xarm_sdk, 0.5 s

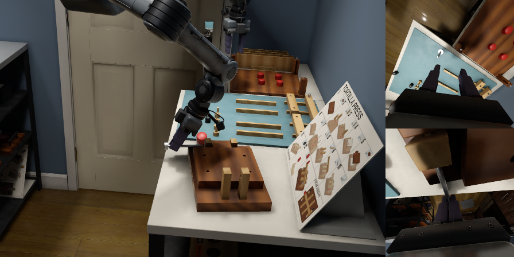R 331 -245 48, -44 -16 -89, 34 -94 0, 7. L 399 329 201, 0 0 -100, 82 57 0, 46. Base. Camera 684 -1498 759, -21 87 -45, 96 26 5
right.set_servo_cartesian([330.9, -244.5, 47.6, 179.8, 27.7, 20.1])
right.set_gripper_position(64)
left.set_servo_cartesian([399.0, 329.3, 200.8, -180.0, -0.1, 124.8])
left.set_gripper_position(418)
base.move(0.0, 0.0, 0.0)

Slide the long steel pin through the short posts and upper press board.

right.set_servo_cartesian([360.4, -233.5, 47.9, 179.8, 27.7, 20.0])
right.set_gripper_position(1)
left.set_servo_cartesian([398.9, 328.9, 200.9, -180.0, -0.1, 124.8])
base.move(0.0, -0.1, 0.0)
